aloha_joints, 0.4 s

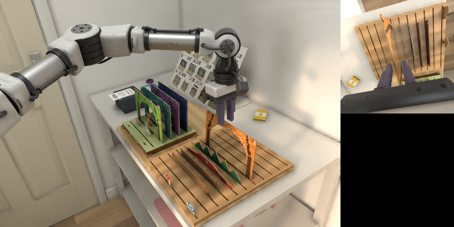R joints -39 101 98 78 -103 -84 52, 844 -1 178, 0 -1 -100, -100 -1 0, 25. Torso joints 681. Base. Camera 408 -507 591, 39 77 -50, 86 -50 -9
[-0.674, 1.764, 1.708, 1.354, -1.800, -1.472, 0.905, 0.23, 0.681, 0.000, 0.000, 0.000]

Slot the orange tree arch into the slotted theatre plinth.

[-0.663, 1.729, 1.736, 1.359, -1.771, -1.434, 0.891, 0.23, 0.681, 0.000, 0.000, 0.000]
